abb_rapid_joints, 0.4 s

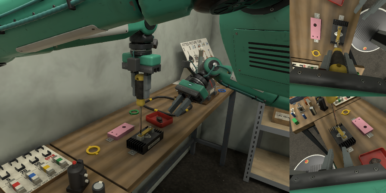R joints 9 21 -39 120 -124 72 -39, 392 31 102, 2 77 -64, 100 -3 -1, 24. L joints 69 46 -82 132 74 -95 14, 402 164 193, 0 1 -100, -94 -35 0, 31. Torso joints 686. Camera -116 492 414, 78 -51 -35, -55 -83 0
T_ROB_R: MoveAbsJ [8.9,21.3,-38.8,120.1,-124.0,72.2,-39.1], vmax, fine, tool0;
T_ROB_R: g_MoveTo 23.7;
T_ROB_L: MoveAbsJ [68.9,46.3,-82.3,131.8,74.1,-94.7,14.1], vmax, fine, tool0;
T_ROB_L: g_MoveTo 31.3;
Set_torso [685.9];

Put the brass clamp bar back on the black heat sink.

T_ROB_R: MoveAbsJ [8.9,21.4,-38.8,120.2,-124.1,72.2,-39.0], vmax, fine, tool0;
T_ROB_L: MoveAbsJ [66.2,46.1,-78.5,132.2,73.4,-97.1,52.1], vmax, fine, tool0;
T_ROB_L: g_MoveTo 0.0;
